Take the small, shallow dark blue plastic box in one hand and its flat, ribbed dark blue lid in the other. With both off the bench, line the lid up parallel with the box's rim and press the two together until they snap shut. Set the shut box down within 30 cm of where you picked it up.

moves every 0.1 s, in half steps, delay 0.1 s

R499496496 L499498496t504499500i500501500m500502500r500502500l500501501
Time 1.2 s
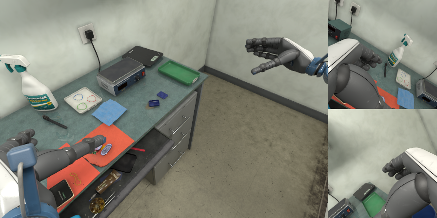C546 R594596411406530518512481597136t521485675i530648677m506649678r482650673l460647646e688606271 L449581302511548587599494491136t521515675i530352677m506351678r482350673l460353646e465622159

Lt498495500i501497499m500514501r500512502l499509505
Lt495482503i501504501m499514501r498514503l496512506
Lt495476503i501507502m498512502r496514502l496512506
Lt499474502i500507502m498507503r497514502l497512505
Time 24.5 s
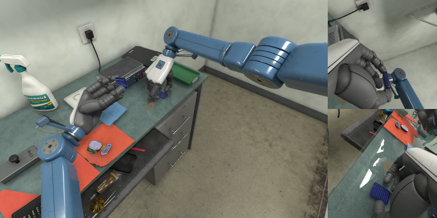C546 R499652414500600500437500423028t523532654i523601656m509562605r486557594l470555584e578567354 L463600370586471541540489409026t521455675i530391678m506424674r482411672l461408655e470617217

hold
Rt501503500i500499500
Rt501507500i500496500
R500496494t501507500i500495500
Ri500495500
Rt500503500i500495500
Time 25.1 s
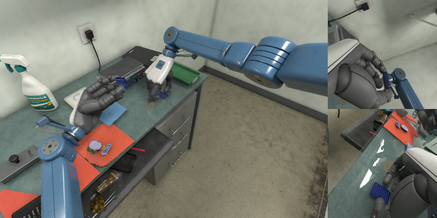C546 R499652414500600500437500423020t524538654i524597656m509562605r486557594l470555584e578567354 L463600370586471541540489409026t521455675i530391678m506424674r482411672l461408655e470617217

Ri501495500
Ri500495500
Rt500502500i500495500
Rt500498500i500499500 Lt505477493
R503498495t500501499i500498499m500500498r500500498l500500499
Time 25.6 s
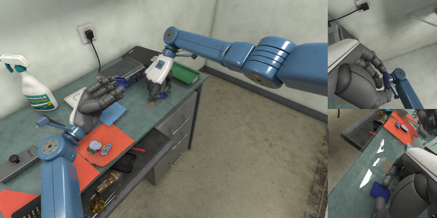C546 R499652414500600500437500423016t524540655i524592657m509562605r486557594l470555584e578567354 L463600370586471541540489409026t521455675i530391678m506424674r482411672l461408655e470617217

Rt501504498i501496498m500499495r500500496l500500496
Rt501507498i501493498l501501496
Rm500500495r500500496l501501496
Rm500500495r500500496l501501496
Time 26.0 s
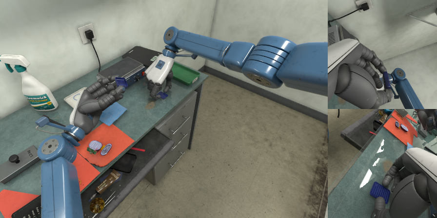C546 R499652414500600500437500423016t524539654i525592656m509561601r486557591l470556581e578567354 L463600370586471541540489409026t522455676i530391678m506424674r482411672l461408655e470617217

Rr500500496
Rm500500496r499501496l500501497
Rm500500496r499501496l500501497
R502496493
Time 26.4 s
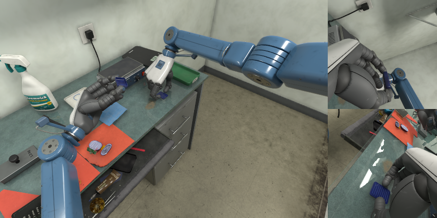C546 R499652414500600500437500423016t524539655i524591657m509561595r486557585l470557577e578567354 L463600370586471541540489409026t522455676i530391678m506424674r482411672l461408655e470617217

R502486493500502500500m500500496r500501496l500501497
R502474493501504502500
R500458492499506504500m500501497l500501498
R497442488497508505500m500502498r500502498
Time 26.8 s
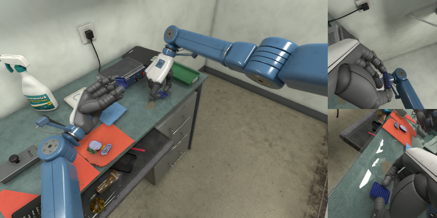C546 R499650414499600500436500423016t524539655i524591657m509562591r486558581l469558574e581568354 L463600370586471541540489409026t522455676i530391678m506424674r482411672l461408655e470617217

R491426482496512507500
R485416475494514508500
R479408468494516508500r499502499
R473406462492516510500
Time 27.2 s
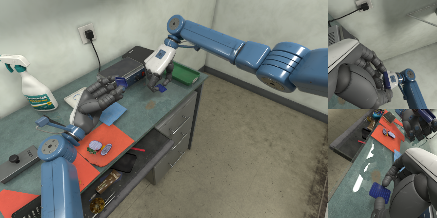C546 R497636411495600498430495429017t524539655i524591657m509563589r486560580l469559573e592572355 L463600370586471541540489409026t522455676i530391678m506424674r482411672l461408655e470617217

R469408454492516510500e523506500
R464410452492516510500
R461412448492516510500
R458420445492516510500
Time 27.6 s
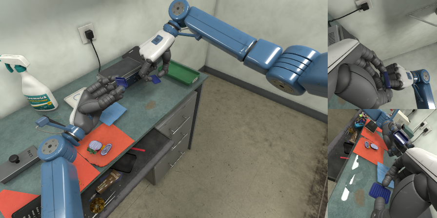C546 R491616402488599495422488438017t524539655i524591657m509563589r485561579l469559572e600575355 L463600370586471541540489409026t522455676i530391678m506424674r482411672l461408655e470617217

R453424442492516510500
R450426437492516510500
R447434434492516510500
R444442430493516512500
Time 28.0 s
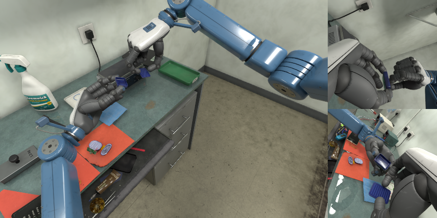C546 R481600390481598493416480449017t524539655i524591657m509563589r485561579l469559572e601578353 L463600370586471541540489409026t522455676i530391678m506424674r482411672l461408655e470617217

R443460435494516510500
R448482444494514510500 Lt503476493i499526494m500501500
R460504459496510507500
R475518476497506505500
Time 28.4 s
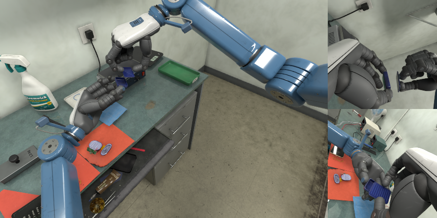C546 R468592376473596491412472461017t524539655i524591657m509563589r485561579l469559572e599584349 L463600370586471541540489409026t522456676i530391678m506425674r482411672l461408655e471617217

R488518487
R497508495499502502500
hold
R501496498501500502500
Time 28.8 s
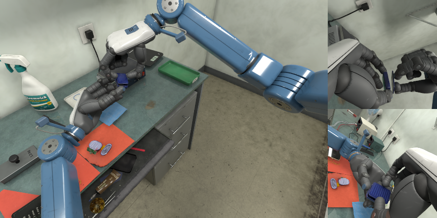C546 R465595374471595491412470464017t524539655i524591657m509563589r485561579l469559572e598586348 L463600370586471541540489409026t521456676i530392678m506425674r482411672l461408655e470617217

hold
hold
R499500498496498499500
R499504498490494494500
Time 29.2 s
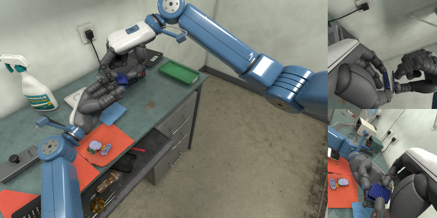C546 R466595374471595491412469464017t524539655i524591657m509563589r485561579l469559572e599586348 L463600370586471541540489409026t521456676i530392678m506425674r482411672l461408655e470617217

R498504501488492493500
R498502499486492493500
R497504497 Lt505474492r500501500
R497506497
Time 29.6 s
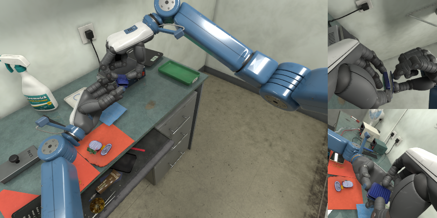C546 R465596373476595480413470462017t524539655i524591657m509563589r485561579l469559572e594583348 L463600370586471541540489409026t521456676i530392678m506425674r482411672l461408655e470617217

R499506496
R499506496
R499504496
R499502496499500498500
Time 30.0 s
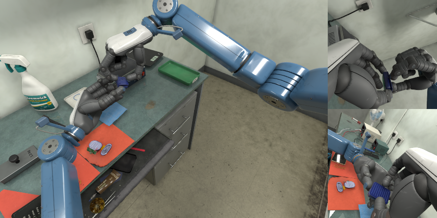C546 R465598373476595480413470462017t524539655i524591657m509563589r485561579l469559572e594584348 L463600370586471541540489409026t521456676i530392678m506425674r482412672l461408655e470617217

hold
hold
Rt500504499i501496498
R501498496t500501500i500499500
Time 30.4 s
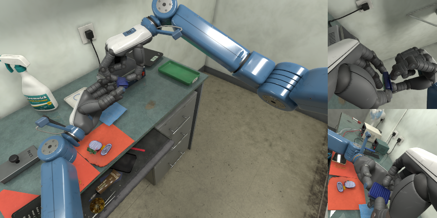C546 R465598373476595479413470462017t524539655i524591657m509563589r485561579l469559572e593584348 L463600370586471541540489409026t520456676i530392678m506425674r482412672l461408655e470617217

Rt500499500i500501500
R501496498
R501492498t500498500i500502500
R504486499
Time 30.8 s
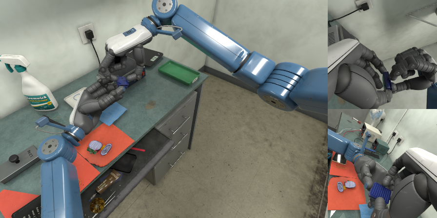C546 R465598373477595479412470462018t524538655i524592657m509563589r485561579l469559572e593584348 L463600370586471541540489409026t521456676i530392678m506425674r482412672l461408655e470617217

Rt499497500i499504500m500499505r500498503l500499502
Rt500499500m500498510r500496505l501496504
Rm500497511r500497510l501497507
Rt500501500m500500509l501499504
